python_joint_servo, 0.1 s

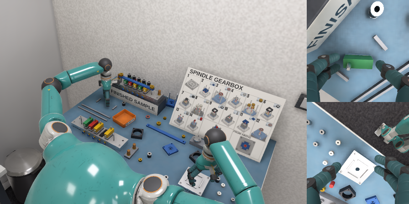R joints 121 119 -66 139 122 -97 -80, 298 -332 133, 0 0 -100, -65 76 0, 64, tips 0 -41 145, 12 40 147, -12 40 146. L joints 96 78 -57 82 -88 97 -110, 572 380 35, 0 0 -100, -72 -70 0, 68, tips 0 43 145, 12 -42 147, -12 -42 146. Torso joints 378. Base. Camera -378 -455 1014, 69 38 -62, 53 -85 7
right.servo_j([2.104, 2.075, -1.156, 2.426, 2.122, -1.690, -1.389])
right.gripper.move(0.064)
right.move_thumb(0.000, -0.041, 0.145)
right.move_index(0.012, 0.040, 0.147)
right.move_middle(-0.012, 0.040, 0.146)
left.servo_j([1.668, 1.367, -0.989, 1.423, -1.535, 1.688, -1.913])
left.gripper.move(0.068)
left.move_thumb(0.000, 0.043, 0.145)
left.move_index(0.012, -0.042, 0.147)
left.move_middle(-0.012, -0.042, 0.146)
torso.move(0.378)
base.move(0.000, 0.000, 0.000)

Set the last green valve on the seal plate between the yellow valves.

left.servo_j([1.652, 1.366, -0.991, 1.427, -1.539, 1.670, -1.912])
left.move_index(0.012, -0.043, 0.147)
